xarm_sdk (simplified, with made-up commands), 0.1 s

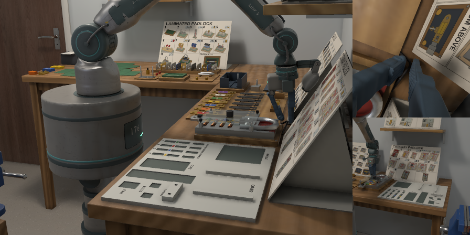R 668 87 30, 8 5 -100, 99 13 8, 12. Base. Camera 748 -1232 423, -32 90 -29, 95 32 -3
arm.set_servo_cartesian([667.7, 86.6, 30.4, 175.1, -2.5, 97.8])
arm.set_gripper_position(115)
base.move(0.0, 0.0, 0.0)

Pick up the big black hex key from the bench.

arm.set_servo_cartesian([660.6, 86.5, 27.6, 178.0, -6.7, 98.0])
arm.set_gripper_position(142)
base.move(0.1, 0.0, 0.0)
